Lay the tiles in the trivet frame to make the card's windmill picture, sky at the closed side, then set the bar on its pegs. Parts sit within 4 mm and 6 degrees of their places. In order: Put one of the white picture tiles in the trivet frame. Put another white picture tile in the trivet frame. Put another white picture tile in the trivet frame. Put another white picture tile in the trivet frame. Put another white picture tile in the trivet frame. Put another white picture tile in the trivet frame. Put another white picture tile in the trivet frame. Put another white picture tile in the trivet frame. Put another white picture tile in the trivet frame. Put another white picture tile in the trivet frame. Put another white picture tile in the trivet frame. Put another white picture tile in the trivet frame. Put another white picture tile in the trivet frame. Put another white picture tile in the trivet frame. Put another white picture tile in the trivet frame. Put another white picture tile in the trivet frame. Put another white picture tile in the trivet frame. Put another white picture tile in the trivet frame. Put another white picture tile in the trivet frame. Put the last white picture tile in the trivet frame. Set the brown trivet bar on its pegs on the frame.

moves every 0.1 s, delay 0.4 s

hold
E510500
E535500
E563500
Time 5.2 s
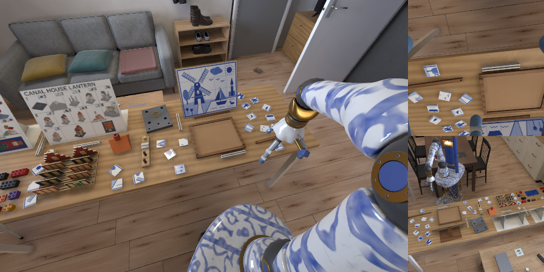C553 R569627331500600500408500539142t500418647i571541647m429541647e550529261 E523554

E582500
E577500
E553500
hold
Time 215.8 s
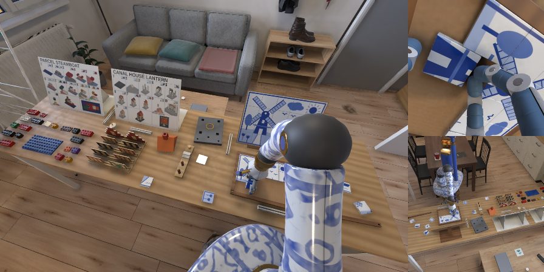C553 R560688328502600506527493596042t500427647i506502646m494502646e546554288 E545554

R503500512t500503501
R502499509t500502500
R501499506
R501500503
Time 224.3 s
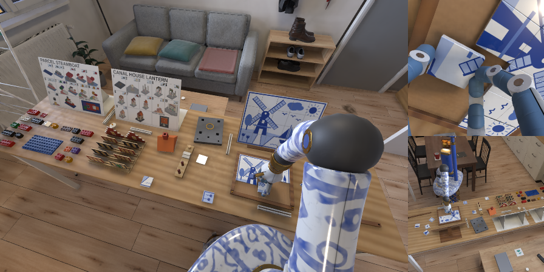C553 R572686322500600499527501596033t500441649i506504646m494504646e554552287 E545554

R498503501
R497502501
R498502501
R499502500
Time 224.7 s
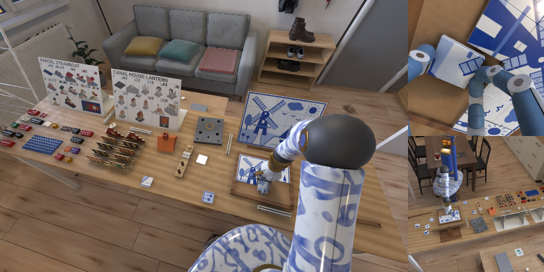C553 R573688324500600499527501596033t500441649i506504646m494504646e555555289 E545554

R500502500
Rt500504500
hold
hold
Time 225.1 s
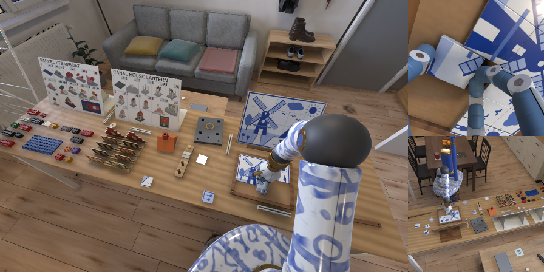C553 R572689325500600499527501596033t500441649i506504646m494504646e555555290 E545554

Rt500494499
hold
Rt500494499
Rt500494499
Rt500495499
hold
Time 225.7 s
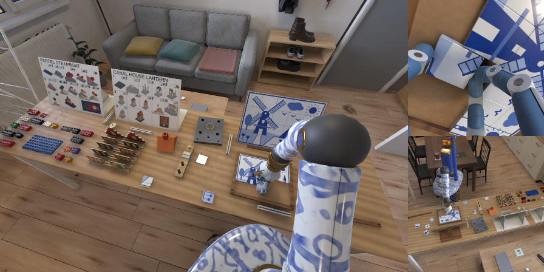C553 R572689325500600499527501596035t500438648i506503646m494503646e555556290 E545554

Rt500498500
Rt500498500
hold
Rt500499500
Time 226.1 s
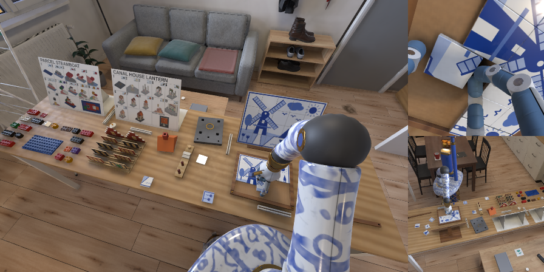C553 R572689325500600499527501596039t500431647i506503646m494503646e555556290 E545554

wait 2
R500498498504500499500
R501494498509500498500
R502492501511500497500
R503492505509500498500
R503495510505500499500
R503498512
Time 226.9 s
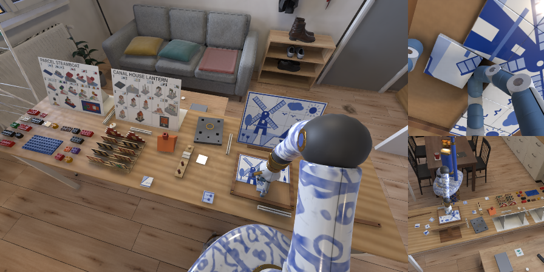C553 R572689325501600503527496596041t500429647i506502646m494502646e556553287 E545554

R503500513
R503500512
R502500509
R501500506
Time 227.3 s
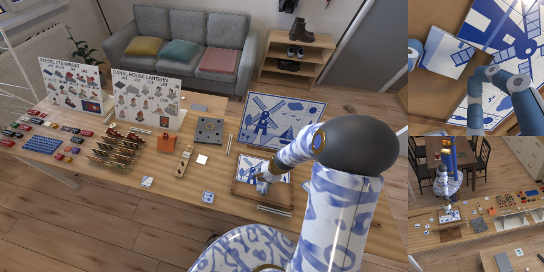C553 R573686327504599514527486595041t500428647i506502646m494502646e557551285 E545554

hold
hold
hold
R499499497
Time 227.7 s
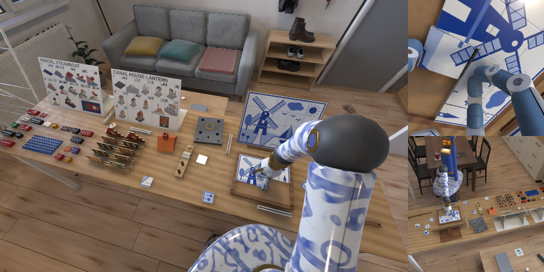C553 R575686332504599514527486595041t500428647i506502646m494502646e557553287 E545554

R498497495
R493491497
R486485502500498500500
R469487509499490500500
